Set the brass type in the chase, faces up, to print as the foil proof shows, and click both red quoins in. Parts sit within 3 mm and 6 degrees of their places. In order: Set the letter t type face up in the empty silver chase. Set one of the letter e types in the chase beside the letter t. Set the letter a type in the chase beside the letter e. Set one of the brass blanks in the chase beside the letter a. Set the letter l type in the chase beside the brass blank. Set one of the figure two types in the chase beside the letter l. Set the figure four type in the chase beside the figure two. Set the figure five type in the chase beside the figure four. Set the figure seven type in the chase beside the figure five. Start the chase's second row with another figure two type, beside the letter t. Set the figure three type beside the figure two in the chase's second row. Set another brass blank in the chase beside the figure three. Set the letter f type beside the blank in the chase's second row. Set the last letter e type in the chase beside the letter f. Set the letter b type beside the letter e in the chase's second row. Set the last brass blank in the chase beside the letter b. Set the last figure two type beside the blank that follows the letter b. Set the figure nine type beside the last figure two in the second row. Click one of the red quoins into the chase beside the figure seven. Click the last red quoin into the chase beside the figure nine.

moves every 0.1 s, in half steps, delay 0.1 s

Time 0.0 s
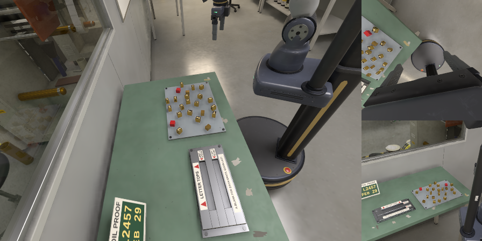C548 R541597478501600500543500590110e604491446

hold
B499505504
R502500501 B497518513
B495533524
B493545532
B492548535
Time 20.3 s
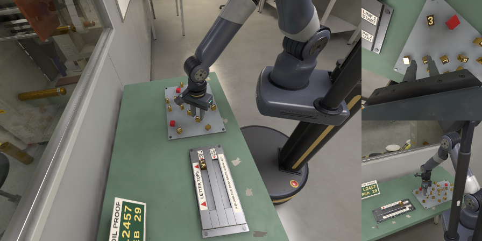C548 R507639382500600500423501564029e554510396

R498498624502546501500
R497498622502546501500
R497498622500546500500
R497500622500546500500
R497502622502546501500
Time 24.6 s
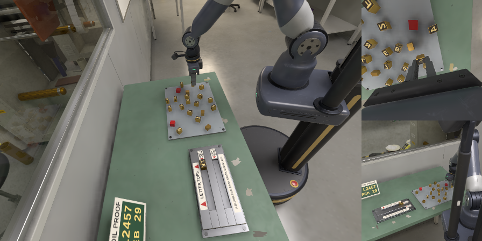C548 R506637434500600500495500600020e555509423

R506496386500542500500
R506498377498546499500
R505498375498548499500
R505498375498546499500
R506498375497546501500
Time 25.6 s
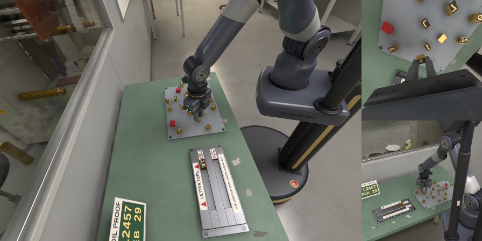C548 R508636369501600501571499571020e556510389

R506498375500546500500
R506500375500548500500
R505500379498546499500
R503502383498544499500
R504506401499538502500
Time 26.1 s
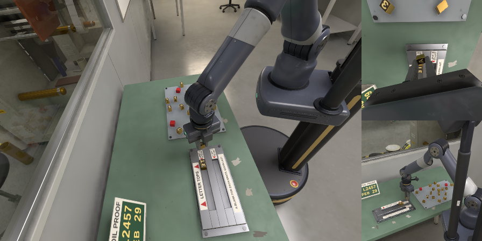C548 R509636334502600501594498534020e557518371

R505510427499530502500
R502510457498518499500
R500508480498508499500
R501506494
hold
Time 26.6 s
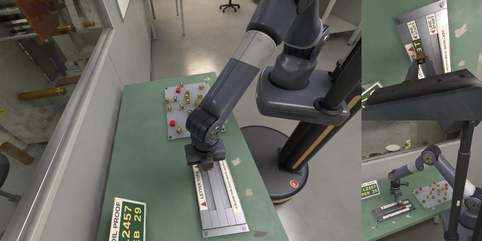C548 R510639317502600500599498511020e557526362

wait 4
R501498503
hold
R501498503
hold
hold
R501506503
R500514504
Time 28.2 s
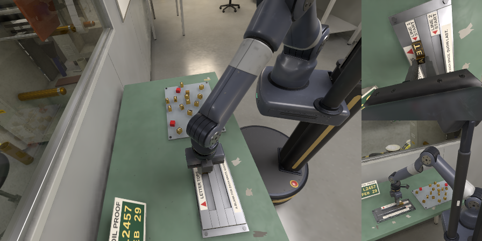C548 R510645317502600500599498511020e555528361

R501510503
R500506504
R499504506
hold
R500500504
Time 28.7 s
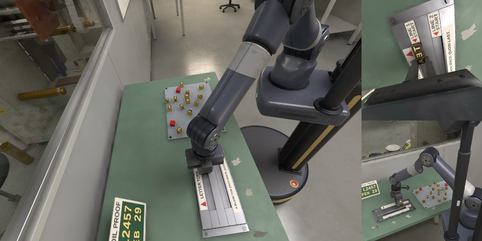C548 R510647318502600500599498511020e554529360

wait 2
R501500503502500501510
R501498503502500501509
R502498501500500500500
R502496501
R502492501
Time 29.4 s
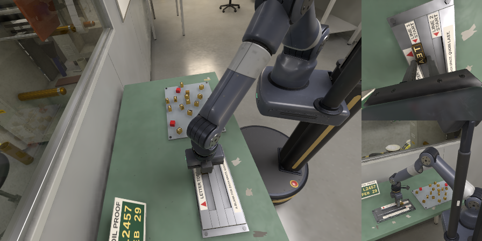C548 R509647318501600500599499511029e554529360

R502486501
R501478503
R501470507500498500500
R502468521500490500500
R504474539500480500500
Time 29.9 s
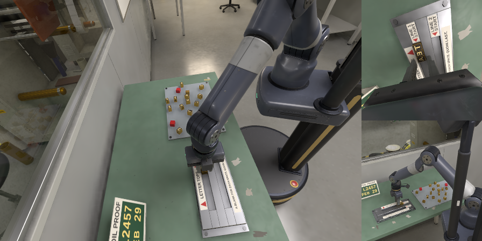C548 R510642318501600500599499512029e556527362

R503484565500468500500
R506492588500456500500
R505496605499446502500
R506498613499442502500
R507500615500442500500
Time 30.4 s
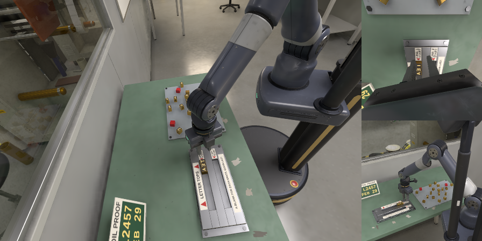C548 R510639340501600500587499549029e557516375

R507500615500442500500
R506498613502442501500
R506498613502440501500
R508502613500440500500
R506504606500444500500
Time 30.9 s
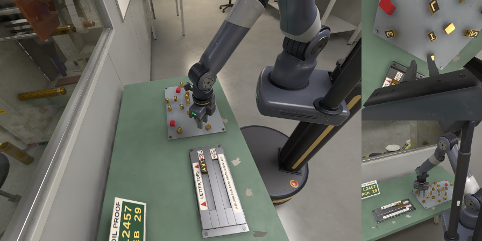C548 R512639371501600500548500588029e557509391

R505506590502452501500
R503508570502464501500
R504510544502478501500
R503510523500488500500
hold
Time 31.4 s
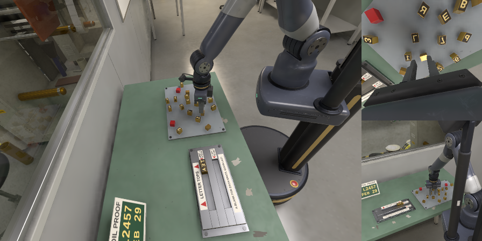C548 R513641390500600500516500599029e555509400

R501502503
hold
hold
hold
R502506501
R501516503
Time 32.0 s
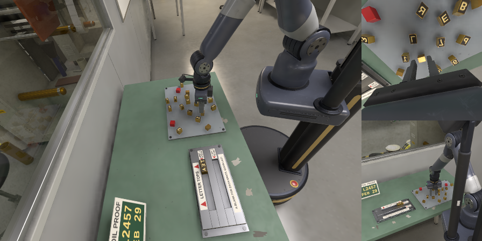C548 R513642391501600500515500599029e554509400

R501520503
R500520500
R500514500
R502508501
hold
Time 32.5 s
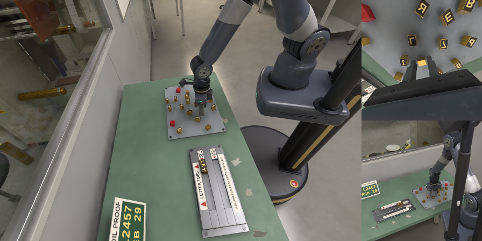C548 R513647391501600500515500599029e551512399

hold
R501498503500500500471
hold
hold
hold
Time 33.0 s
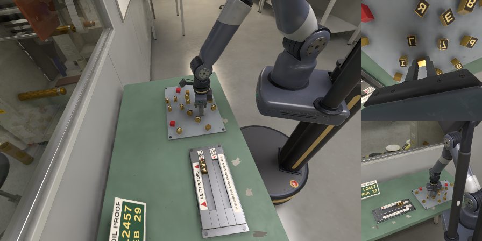C548 R513647391501600500515500599020e551512399

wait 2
R502492501
R502482501
R503470499
R502462496500496500500
R500460480500486500500
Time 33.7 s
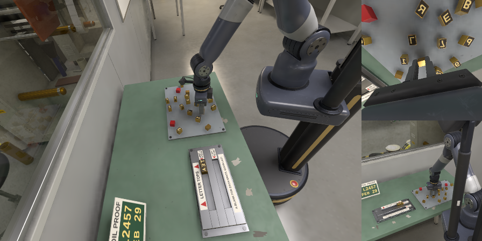C548 R513644391501600500515500599020e553510399

R500466461500474500500
R500478432500454500500
R498488409499436502500
R497496391500426500500
R498498385500420500500
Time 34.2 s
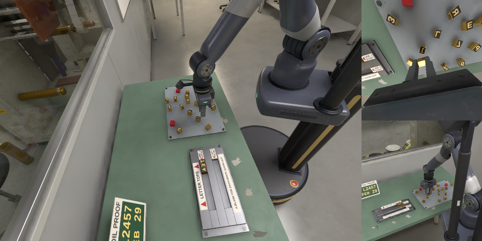C548 R512636373500600501474499597020e558509389

R498498380498418499500
R498498380497418501500
R498498380497418501500
R498498380498418499500
R496500384500420500500
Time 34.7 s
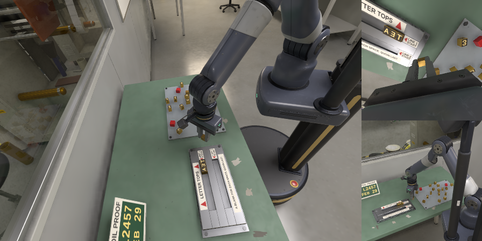C548 R511636340500600501414500551020e558516372

R496504388499422502500
R499508407497436501500
R500510428498450499500
R499510458500470500500
R500508480499486502500
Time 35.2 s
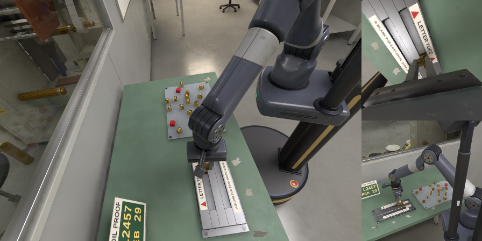C548 R510638316500600501400500496020e558525361

R500504496497494501500
hold
R501500503
hold
hold
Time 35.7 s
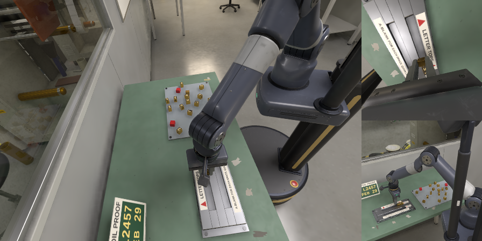C548 R510640313500600500401500489020e557527360

hold
R501506503
R501514503
R501518503
R499516502
R499514502
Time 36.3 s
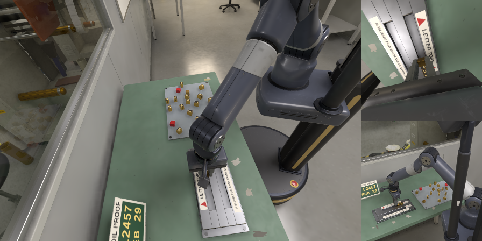C548 R510643313500600500401500489020e557528359

R501512503
R503512503
R501510503
R500508504
R501504507
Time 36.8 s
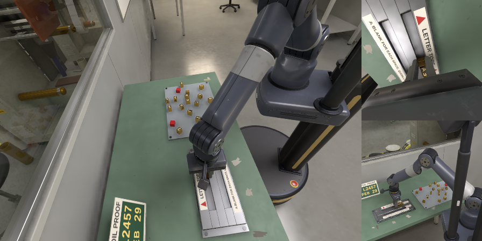C548 R510647314500600500401500489020e555530358

hold
hold
R501498503502500501510
R501498503502500501509
hold
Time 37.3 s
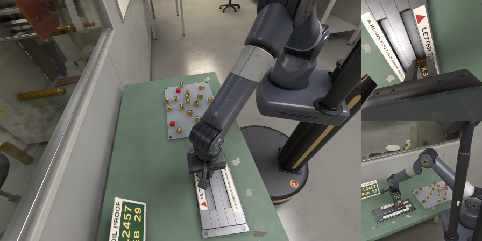C548 R510647314500600500401500489028e555531358

hold
R502492501
R502484501
R501476503
R499470506
R499470522500504500500
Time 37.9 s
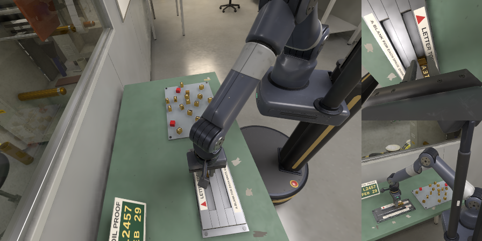C548 R510644314500600500401500489029e557528360

R496472542500508500500
R492482571500512500500
R487490595500516500500
R486496612500520500500
R485498620500520500500
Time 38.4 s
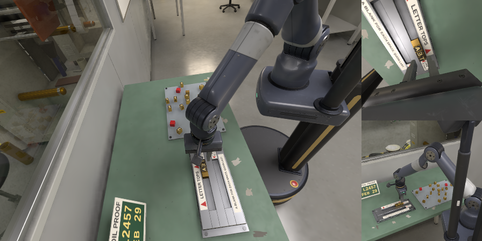C548 R508639329500600500400500498029e556521368

R485500625500520500500
R485500625500522500500
R485498625500522500500
R485500625502520501500
R486502623502520501500
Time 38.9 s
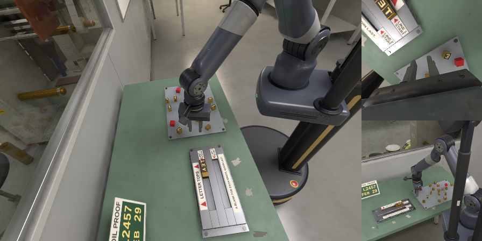C548 R503639365500600499402500520029e553513389

R486504617500520500500
R488506598500516500500
R490508575502512501500
R494508546502508501500
R499508522
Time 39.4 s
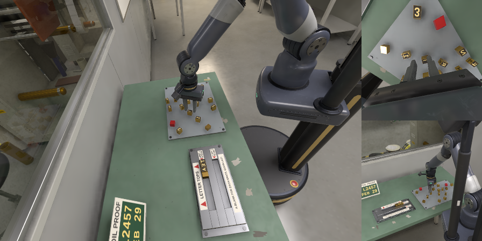C548 R500640390500600499406500533029e550513400

R501504507
R501502503
hold
hold
hold
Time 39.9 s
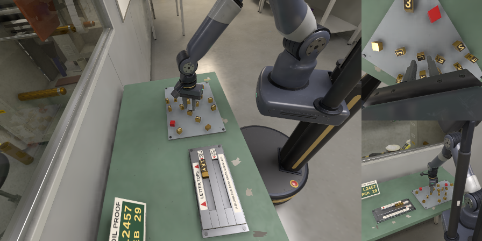C548 R499642393499600500406499535029e549514401

hold
hold
R503498499
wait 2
R502500501500502500500
hold
R502500501500500500500
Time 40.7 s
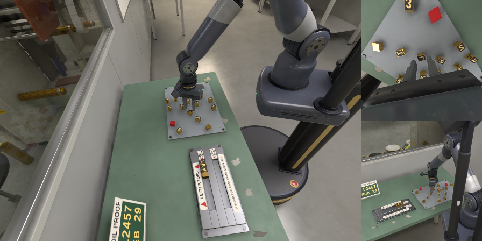C548 R500642392499600500406499535029e549514401

R501506503
R501514503
R501518503
R502518501
R502512501
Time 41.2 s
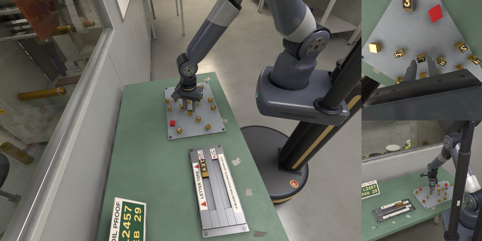C548 R500645393500600500406500535029e547516401

R502508501
hold
hold
R502498501500500500471
hold
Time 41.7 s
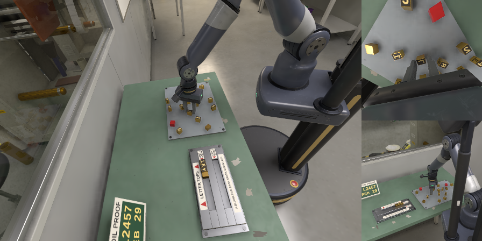C548 R500647393500600500406500535029e546517400

hold
hold
hold
hold
R501490503
R501482503
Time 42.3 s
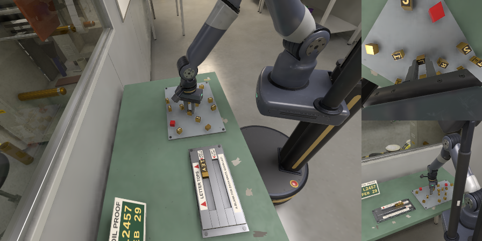C548 R500647393500600500406500535020e546517400

R502470501
R503462497500504500500
R506460487500514500500
R506466472500526500500
R509478451500544500500
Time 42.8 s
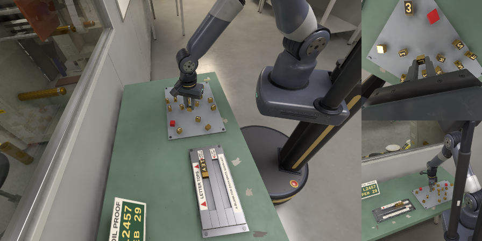C548 R500638389500600500411499545020e552511400

R510490434498560499500
R512496422498572499500
R511498417498578499500
R514498416498580499500
R514498416500580500500
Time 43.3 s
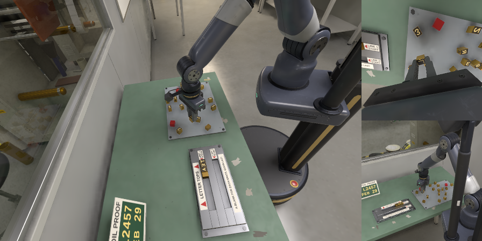C548 R503636368500600500457500590020e554512389

R512498415500580500500
R513496414498580499500
R514498416498580499500
R514498416500582500500
R513498414500582500500
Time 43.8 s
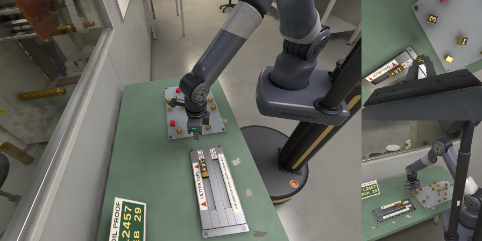C548 R506637347501600501523499597020e555515379

R513498414498580499500
R512498415498580499500
R512498415500580500500
R511500417500578500500
R512502420500576500500
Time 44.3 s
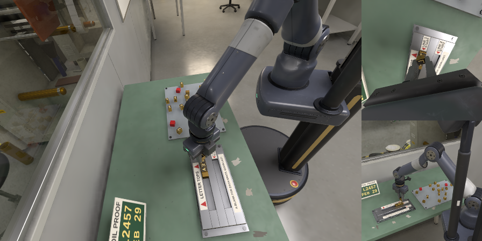C548 R509637321501600501587498549020e557523364

R510506434500564500500
R509510451500550500500
R505510469500532500500
R502508486500514500500
R502504496
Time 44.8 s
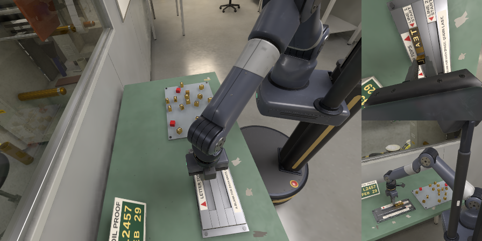C548 R510639309502600501599498512020e557529358

R502502501500502500500
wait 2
R501498503
hold
R501498503
R500498504
hold
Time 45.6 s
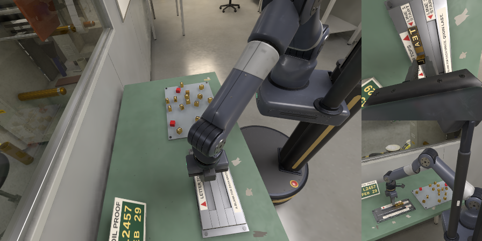C548 R510640309502600501599498511020e557529357

hold
hold
R502506501
R502514501
R501516503
R501516503
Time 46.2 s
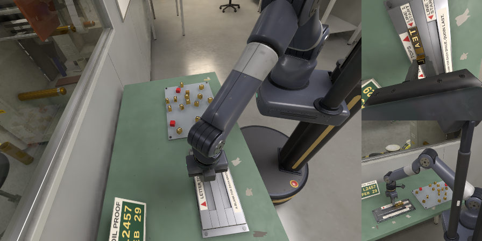C548 R510642309502600501599498511020e557530357

R501514503
R501514503
R501512503
R501510503
R500506504
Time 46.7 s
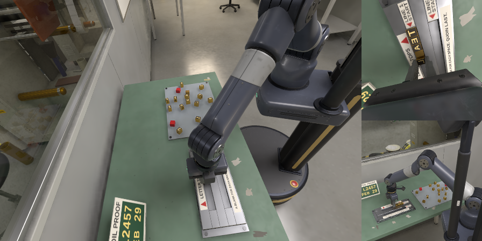C548 R510646310502600501599498511020e555533356

R499502506
R499500506
R500500504
hold
hold
R501500503500500500510
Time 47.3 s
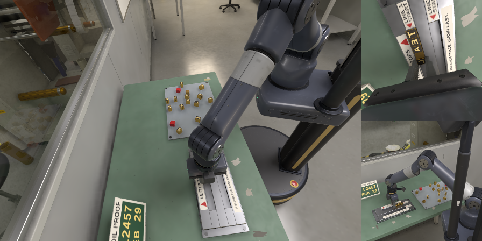C548 R510647310502600500599498511020e555533356

R501500503500500500509
hold
R502496501
R502490501
R502484501
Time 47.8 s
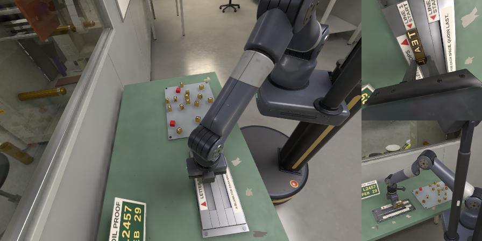C548 R510647310502600501599498511029e555533356

R501478503
R499472506500498500500
R496468523500492500500
R489472543500484500500
R480482572499472502500
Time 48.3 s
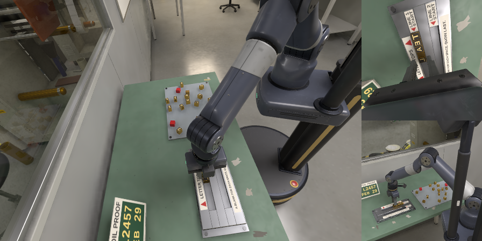C548 R510640313502600501599498515029e556529359

R473492598499462502500
R469496616500454500500
R468498624500452500500
R467498626500450500500
R467498626500450500500
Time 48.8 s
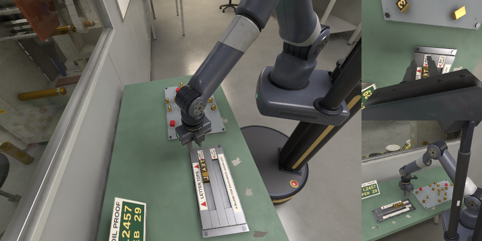C548 R502639342501600500586499551029e553521373

R466500627500450500500
R467500626500450500500
R466500623502450501500
R465498625501450503500
R466498627501450503500
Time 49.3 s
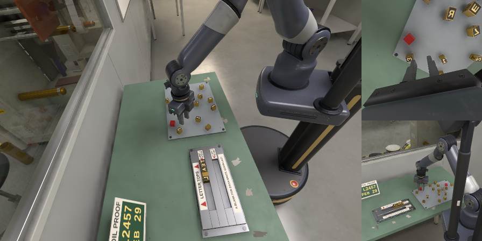C548 R492639376501600500553499585029e547517391

R467498626502450501500
R468500622500450500500
R471504616500452500500
R474506600502460501500
R479508576502470501500
